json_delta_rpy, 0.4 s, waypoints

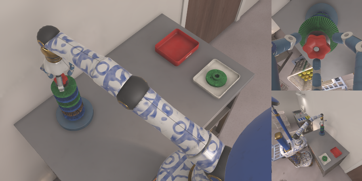R 704 128 286, 13 2 -99, -87 -47 -12, 63, tips 0 -40 146, 34 20 146, -34 20 146. Base. Camera 1 375 1232, 41 -36 -84, -70 -71 -3

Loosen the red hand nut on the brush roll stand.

{"arm": {"position": {"x": 0.6, "y": -0.2, "z": -0.3}, "rotation": {"roll": -0.1, "pitch": 0.2, "yaw": 0.1}, "grip": 0.38, "thumb": {"thumb_x": 0.0, "thumb_y": 5.0, "thumb_z": 0.0}, "index": {"index_x": -4.0, "index_y": -2.0, "index_z": 0.0}, "middle": {"middle_x": 4.0, "middle_y": -2.0, "middle_z": 0.0}}, "base": {"forward": -0.1, "left": -0.2, "turn_left": 0.0}}
